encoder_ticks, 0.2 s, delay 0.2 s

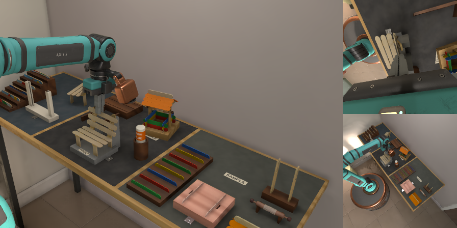R joints -14 -14 115 0 85 96, 478 105 143, -10 -2 -99, 99 13 -10, 1. Camera -119 -835 735, 63 61 -48, 71 -70 4
1889,1893,3354,2051,3010,3143,1

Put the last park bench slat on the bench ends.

1894,1924,3338,2060,3067,3137,0
